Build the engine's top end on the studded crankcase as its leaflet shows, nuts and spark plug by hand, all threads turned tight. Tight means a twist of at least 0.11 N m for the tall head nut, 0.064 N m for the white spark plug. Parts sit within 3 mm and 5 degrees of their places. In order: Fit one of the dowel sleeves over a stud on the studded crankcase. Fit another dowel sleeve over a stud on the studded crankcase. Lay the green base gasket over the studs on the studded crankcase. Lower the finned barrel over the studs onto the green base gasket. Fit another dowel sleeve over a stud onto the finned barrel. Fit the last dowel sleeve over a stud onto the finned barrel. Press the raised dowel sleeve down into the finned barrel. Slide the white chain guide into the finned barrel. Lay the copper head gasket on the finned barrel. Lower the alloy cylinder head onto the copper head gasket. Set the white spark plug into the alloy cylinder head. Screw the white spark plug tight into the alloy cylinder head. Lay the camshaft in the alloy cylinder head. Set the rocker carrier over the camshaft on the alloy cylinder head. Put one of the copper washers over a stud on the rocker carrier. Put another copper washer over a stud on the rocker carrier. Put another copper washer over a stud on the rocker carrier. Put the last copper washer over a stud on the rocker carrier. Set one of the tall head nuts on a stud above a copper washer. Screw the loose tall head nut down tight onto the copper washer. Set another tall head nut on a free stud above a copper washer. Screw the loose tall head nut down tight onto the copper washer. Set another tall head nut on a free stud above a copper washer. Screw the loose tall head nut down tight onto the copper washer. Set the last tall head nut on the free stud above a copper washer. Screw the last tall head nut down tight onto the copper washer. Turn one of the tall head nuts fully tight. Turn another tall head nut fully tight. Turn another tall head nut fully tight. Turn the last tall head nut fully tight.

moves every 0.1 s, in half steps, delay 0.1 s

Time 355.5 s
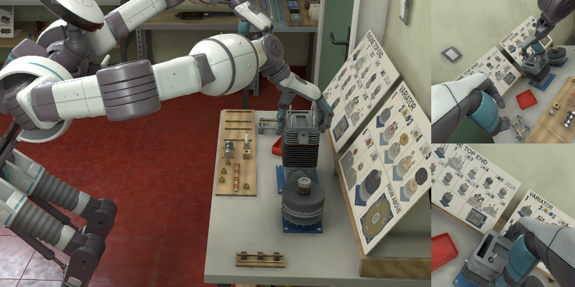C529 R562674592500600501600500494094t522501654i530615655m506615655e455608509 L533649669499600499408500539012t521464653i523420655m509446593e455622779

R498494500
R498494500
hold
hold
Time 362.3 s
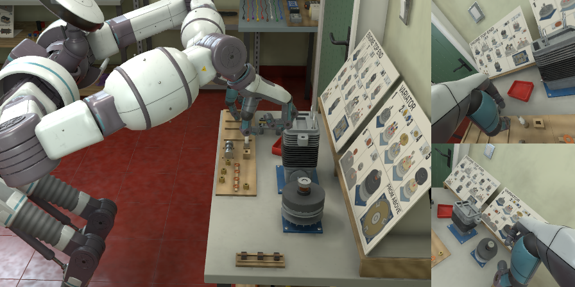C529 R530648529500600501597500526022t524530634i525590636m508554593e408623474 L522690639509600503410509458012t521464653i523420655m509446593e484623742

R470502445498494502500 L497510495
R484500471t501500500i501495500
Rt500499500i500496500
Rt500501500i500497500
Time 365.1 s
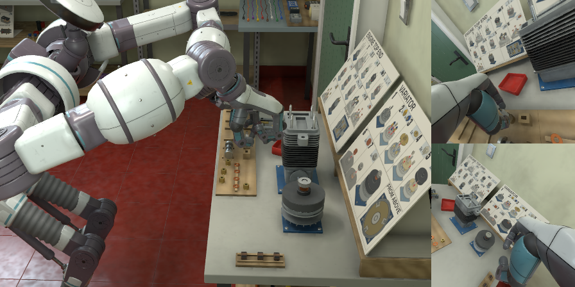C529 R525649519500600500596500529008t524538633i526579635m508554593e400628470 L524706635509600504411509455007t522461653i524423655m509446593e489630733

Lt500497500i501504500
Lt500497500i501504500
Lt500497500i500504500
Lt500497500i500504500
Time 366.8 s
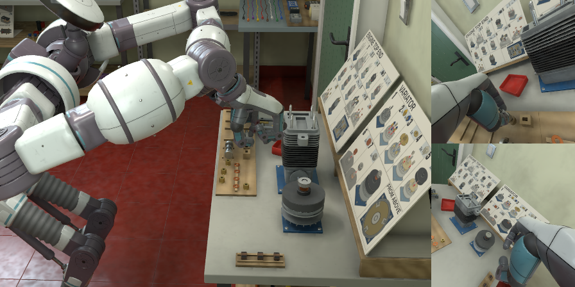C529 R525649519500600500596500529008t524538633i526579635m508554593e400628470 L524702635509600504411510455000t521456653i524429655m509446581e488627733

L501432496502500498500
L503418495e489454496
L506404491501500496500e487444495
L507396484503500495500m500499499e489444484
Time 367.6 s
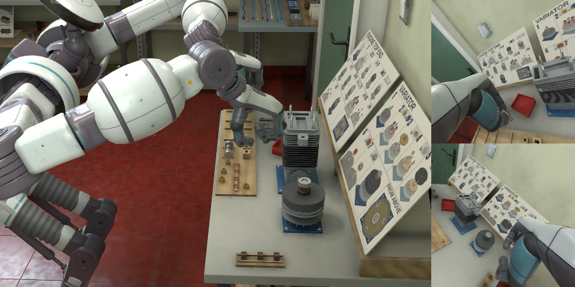C529 R525649519500600500596500529008t524538633i526579635m508554593e400628470 L527666630514599506412515455000t521456653i524429655m509444579e484608728

L527406450503500493500e495452444
L529412443503500493500e496456438
L536420434503500493500e497460427
L538428427503500493500e498466421
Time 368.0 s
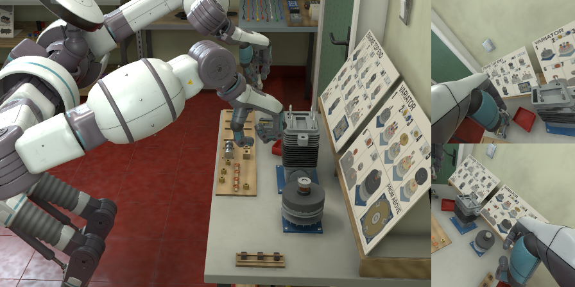C529 R525649519500600500596500529008t524538633i526579635m508554593e400628470 L533646619517598508413519455000t521456653i524429655m509444579e483598717

L543438420503502493500e499472413
L546452415503502493500e499482406
L549470410503500493500e500492400
L550490406502500491500e501502396
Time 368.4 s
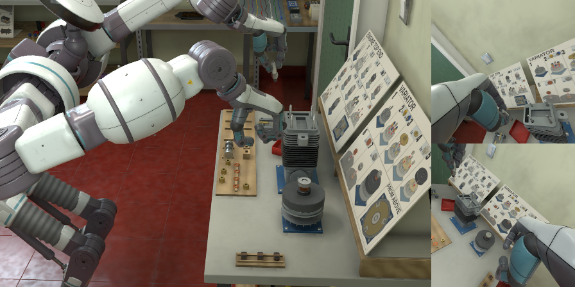C529 R525649519500600500596500529008t524538633i526579635m508554593e400628470 L543632603520597511413523456000t521456653i524429655m509444579e483592697

L550516406e504516399
L548540413502502491500e510536408
L541566429502502491500e522564426
L534586444500500492500e524572448
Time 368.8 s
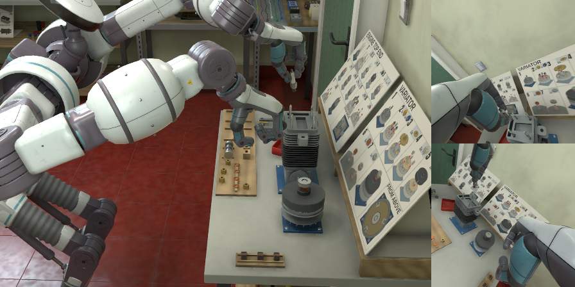C529 R525649519500600500596500529008t524538633i526579635m508554593e400628470 L553634583524596513414527457000t521456653i524429655m509444579e484595675

L521596465501500494500e521562471
L511592482501502494500e518548486
L503576493e514536499
L500554498
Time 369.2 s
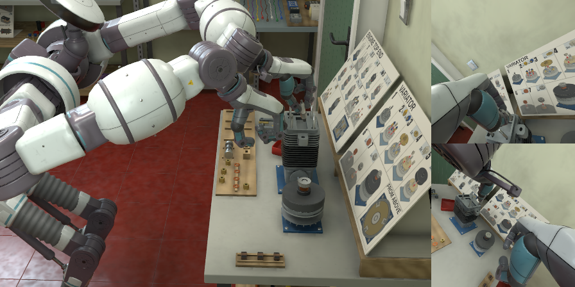C529 R525649519500600500596500529008t524538633i526579635m508554593e400628470 L558653574528595514415531457000t521456653i524429655m509444579e488608666

L500528500
L500510500
hold
hold
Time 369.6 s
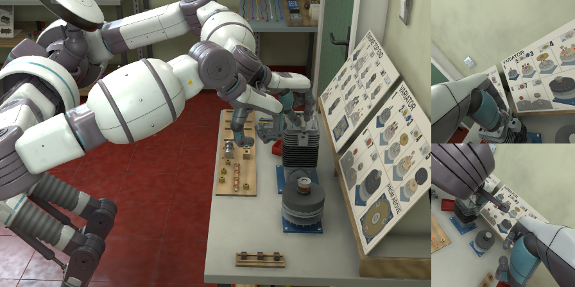C529 R525649519500600500596500529008t524538633i526579635m508554593e400628470 L558660574529595514415532458000t521456653i524429655m509444579e489612667

L500504500496500503500
L500508502493500504500
L502506502
hold
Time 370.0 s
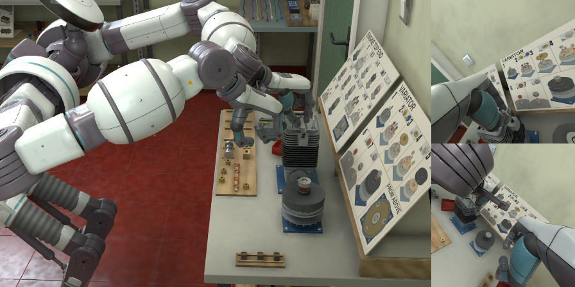C529 R525649519500600500596500529008t524538633i526579635m508554593e400628470 L558661574527596511415529457000t521456653i524429655m509444579e490613668

L498498498498500500500
hold
L500500500
L500502500
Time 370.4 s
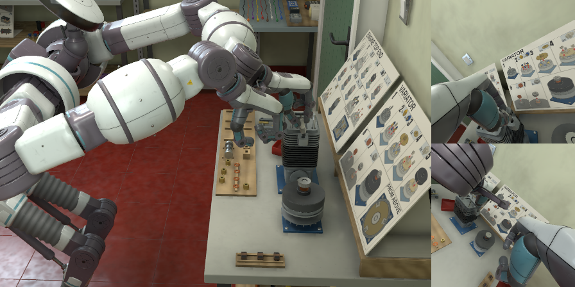C529 R525649519500600500596500529008t524538633i526579635m508554593e400628470 L558661574527596510415528456000t521456653i524429655m509444579e490613668

L500506500
L500506500
L500504500
L498502500
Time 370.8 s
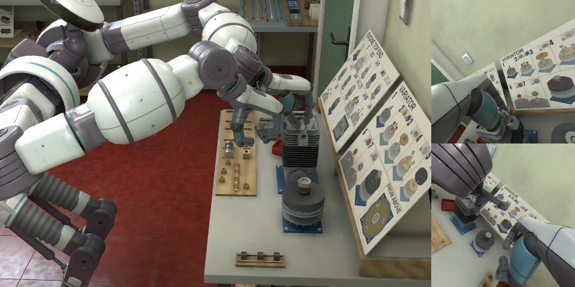C529 R525649519500600500596500529008t524538633i526579635m508554593e400628470 L558662574527596510415528456000t521456653i524429655m509444579e491614668

L498502498
L495502497
L498500498500500502500
L505498503495500513500
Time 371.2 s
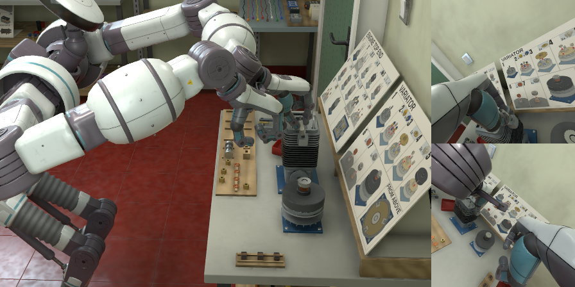C529 R525649519500600500596500529008t524538633i526579635m508554593e400628470 L558663574527596510415528456000t521456653i524429655m509444579e491614668

L514498507489500525500
L520498510485500527500
L518500509485500527500e506514511
L511500506491500516500e504508507
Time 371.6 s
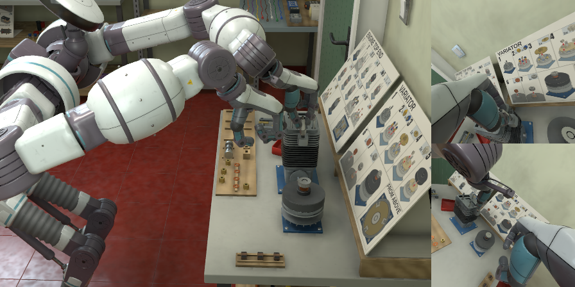C529 R525649519500600500596500529008t524538633i526579635m508554593e400628470 L560662575510599502411510455000t521456653i524429655m509444579e492617670

L505502503497500505500e501502506
hold
L500502500
hold
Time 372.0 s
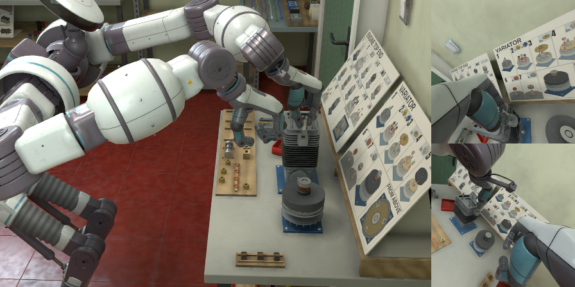C529 R525649519500600500596500529008t524538633i526579635m508554593e400628470 L561663575505600500411505454000t521456653i524429655m509444579e492617671

hold
hold
hold
L500500500
hold
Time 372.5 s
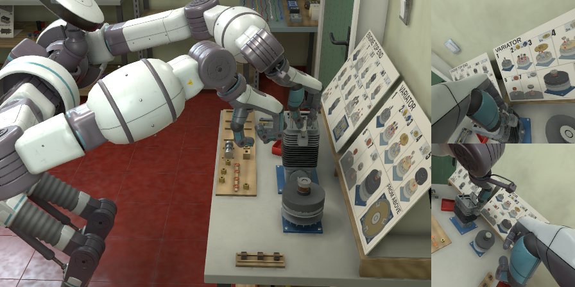C529 R525649519500600500596500529008t524538633i526579635m508554593e400628470 L561663575505600500411505454000t521456653i524429655m509444579e492618671

L500504502
L500506500
hold
L500504500
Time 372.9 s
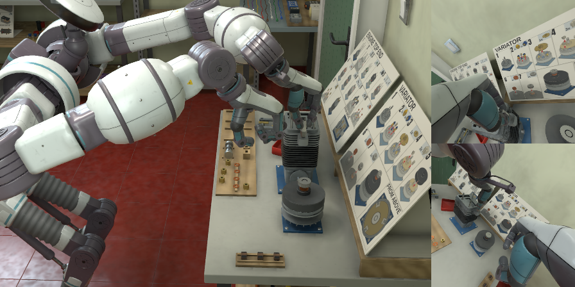C529 R525649519500600500596500529008t524538633i526579635m508554593e400628470 L561664575506600500411505454000t521457653i524429655m509444579e492618671

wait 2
Lt501493498i501507498m500500501
Lt500501500i501499500m500500502
Lt500505500i501495500m500500503
Li500496500m500500503
Li499497500m500500503
Lt501501500m500500503
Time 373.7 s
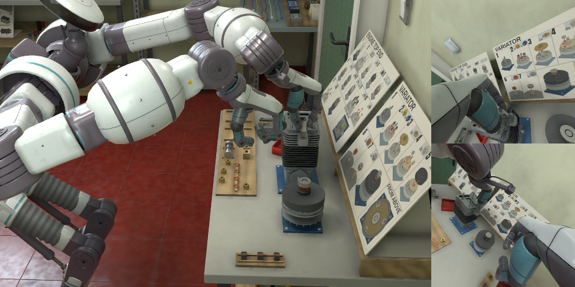C529 R525649519500600500596500529008t524538633i526579635m508554593e400628470 L561664575505600500411505454005t521460653i525426655m509444582e492618671

hold
Lt501498500i500502500m500500502
Lt501493499i501507499
Lt501489498i501511498
Lt499489498i501511498m500500501
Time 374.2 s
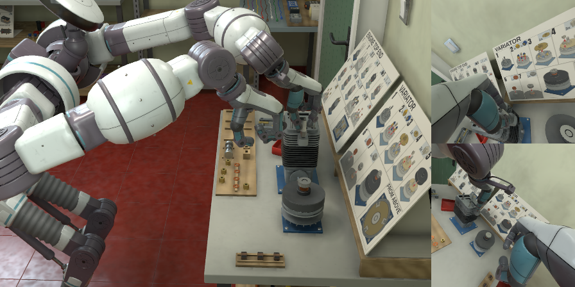C529 R525649519500600500596500529008t524538633i526579635m508554593e400628470 L561664575505600500411505454003t522459653i524427655m509444585e492618671

hold
Lt498491498i502509497m500500501
Lt498491498i503509497
Lt497490498i504510497
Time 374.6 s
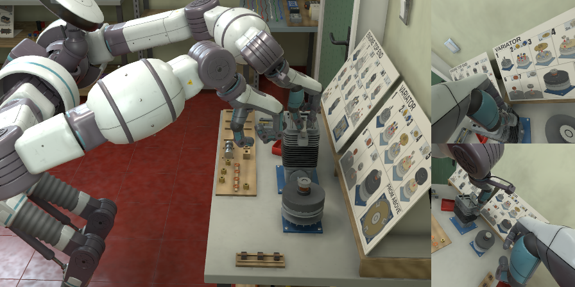C529 R525649519500600500596500529008t524538633i526579635m508554593e400628470 L561664575506600500411505454000t522456653i524430655m509444586e492618671

Lt497489498i504510497
Lt497488498i504510497
L502502502t498488498i503510497m500500501
Lt499488498i502510497
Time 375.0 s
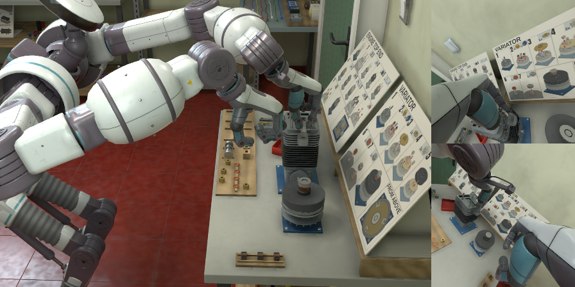C529 R525649519500600500596500529008t524538633i526579635m508554593e400628470 L560664575505600500411505454000t517455654i530432655m509444586e492618671

Lt496496499i502502500
Lt495499499i503499500
Lt494500499i504498500
Lt497502499i503496500
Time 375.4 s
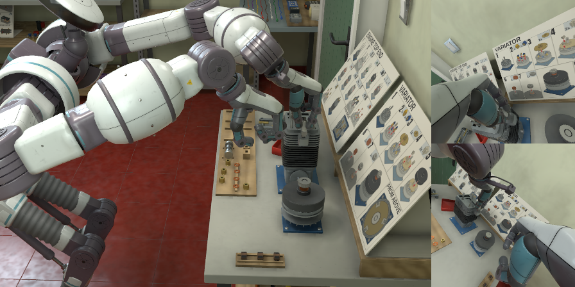C529 R525649519500600500596500529008t524538633i526579635m508554593e400628470 L561664575505600500411505454000t511453654i534435655m509444587e492618671

Lt503505500i498494500
Lt509508500i491492500
Lt512507500i488494500
Lt510503500i491498500
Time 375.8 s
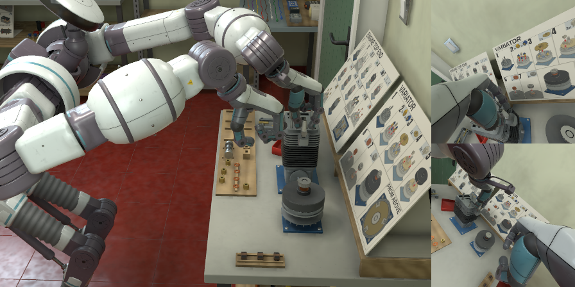C529 R525649519500600500596500529008t524538633i526579635m508554593e400628470 L561664575505600500411505454000t512457653i533428654m509444587e493618671

Lt506497500i496504500
Lt503491499i500509499
Lt502489498i502511498
Lt499491498
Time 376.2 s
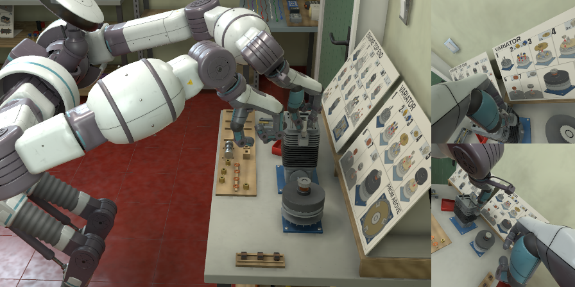C529 R525649519500600500596500529008t524538633i526579635m508554593e400628470 L561664575505600500411505454001t522458653i524429655m509444587e493618671

Lt498491498i501509498
Li502509497
Lt497490498i503509497
Lt497489498i504510497
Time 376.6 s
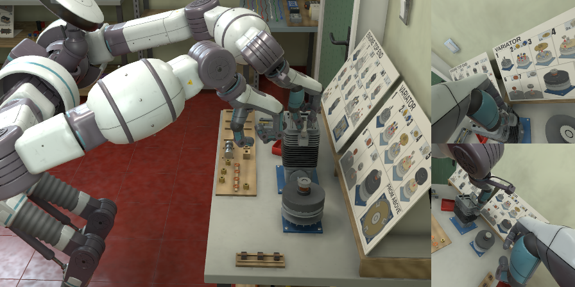C529 R525649519500600500596500529008t524538633i526579635m508554593e400628470 L561664575506600500411505454000t521456653i525430655m509444587e492618671

Lt497488498i504510497
Lt498488498i503511497
Lt499488498i502511497
Lt500488498
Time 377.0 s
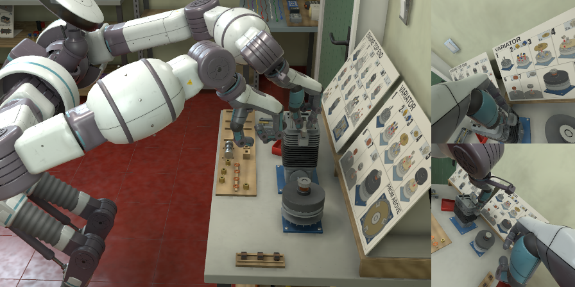C529 R525649519500600500596500529008t524538633i526579635m508554593e400628470 L561664575505600500411505454000t516454654i531432655m509444587e492618671

Lt496497499i503501500
Lt495500499i505498500
Lt495501499i504497500
Lt500504500i500495500
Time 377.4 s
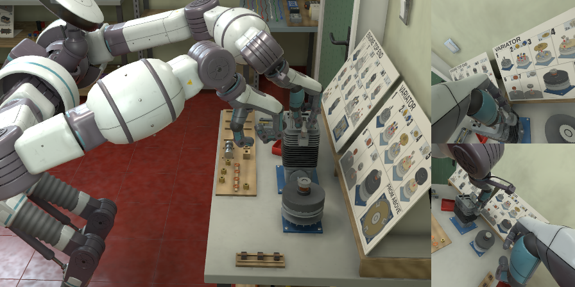C529 R525649519500600500596500529008t524538633i526579635m508554593e400628470 L561664575505600500411505454000t509453653i536434655m509444587e492618671

Lt507507500i494493500
Lt512507500i489493500
Lt512506500i490495500
Lt507500500i494501500
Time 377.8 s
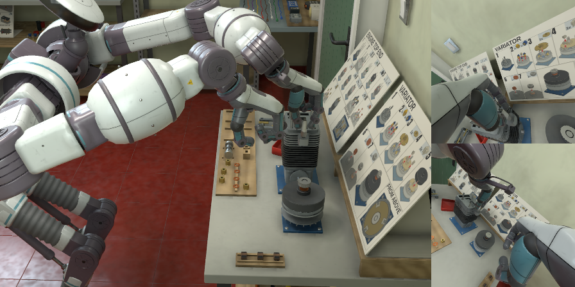C529 R525649519500600500596500529008t524538633i526579635m508554593e400628470 L561664575505600500411505454003t515458653i530427655m509444587e493618671

Lt503493499i498507499
Lt502489498i501511498
Lt499490498i501510498
hold
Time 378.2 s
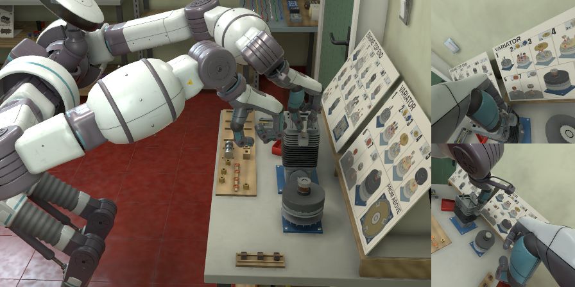C529 R525649519500600500596500529008t524538633i526579635m508554593e400628470 L561664575505600500411505454000t522457653i524429655m509444587e492618671

Lt498491498i502509498
Lt497490498i503509497
Li504510497
Lt497489498i504510497
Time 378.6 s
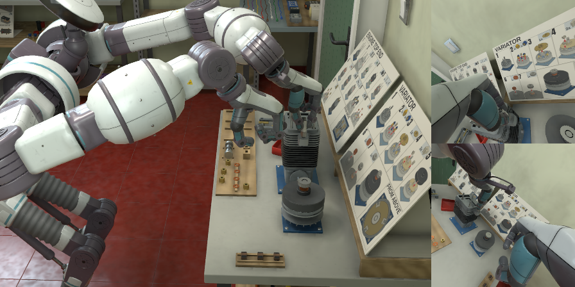C529 R525649519500600500596500529008t524538633i526579635m508554593e400628470 L561664575506600500411505454000t520456654i525430655m509444587e492618671

Lt498488498i504510497
Lt498488498i503511497
Lt499488497
Lt495496499i502502500
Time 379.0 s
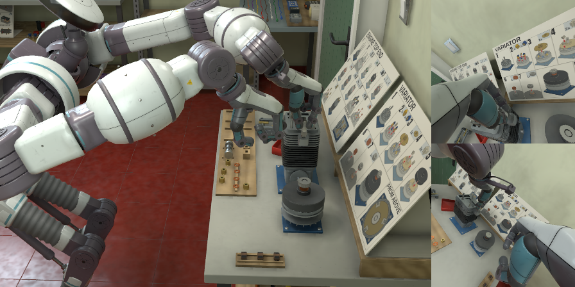C529 R525649519500600500596500529008t524538633i526579635m508554593e400628470 L561664575505600500411505454000t516454654i532433655m509444587e492618671

Lt495499499i504499500
Lt494500499i505498500
Lt498502500i502496500
Lt504506500i496493500
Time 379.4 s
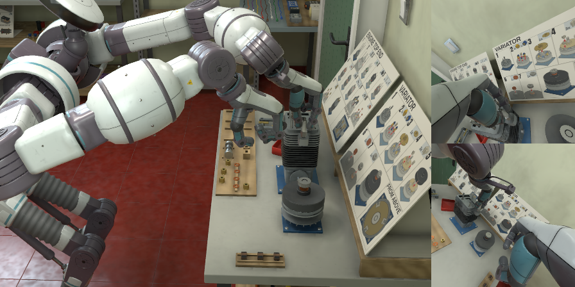C529 R525649519500600500596500529008t524538633i526579635m508554593e400628470 L561664575505600500411505454000t509453653i536434655m509444587e492618671

Lt510508500i490492500
Lt513507500i489494500
Lt509502500i492499500
Lt505496499i497505499
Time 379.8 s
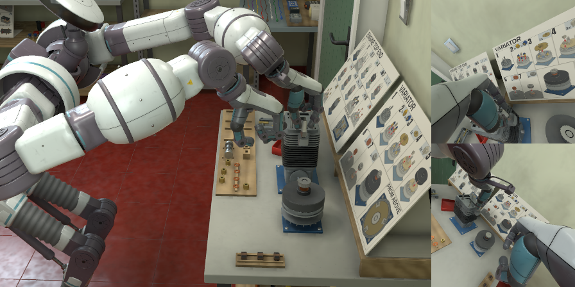C529 R525649519500600500596500529008t524538633i526579635m508554593e400628470 L561664575505600500411505454005t518460653i528426655m509444587e493618671

Lt502490498i500510498
Lt501489498i501510498
Lt499491498i501509498
Li502509498
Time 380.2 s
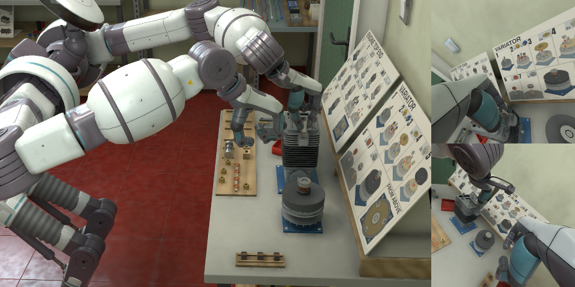C529 R525649519500600500596500529008t524538633i526579635m508554593e400628470 L561664575505600500411505454000t522457653i524429655m509444587e493618671

L500502500t498491498i503509497
Lt497490498i504509497
Lt497489498i504510497
Lt497488498i503510497
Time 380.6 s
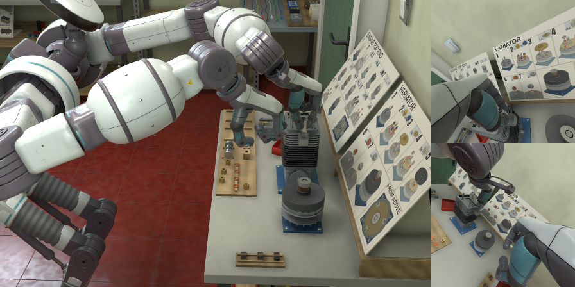C529 R525649519500600500596500529008t524538633i526579635m508554593e400628470 L561664575506600500411505454000t519456653i527431655m509444587e492618671

Lt498488498i503511497
Lt499488498
hold
Lt496498499i503500500
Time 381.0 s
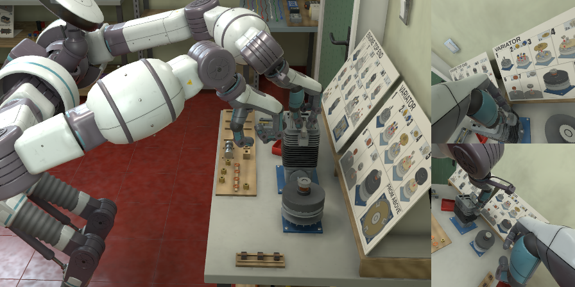C529 R525649519500600500596500529008t524538633i526579635m508554593e400628470 L561664575505600500411505454000t514453654i532434654m509444587e492618671

Lt494500499i505498500
Lt496502499i504497500
Lt501505500i499494500
Lt508508500i493492500
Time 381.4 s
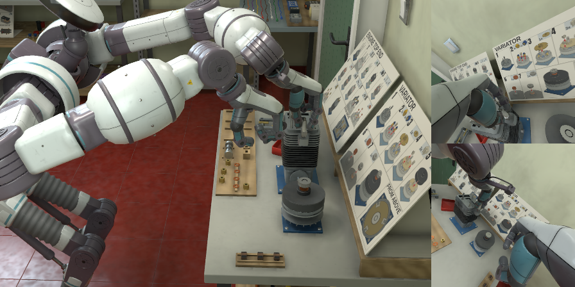C529 R525649519500600500596500529008t524538633i526579635m508554593e400628470 L561665575505600500411505454000t508453653i537433654m509444587e493618671

Lt512507500i488493500
Lt511504500i490497500
Lt507498500i495502500
Lt503492499i499508499
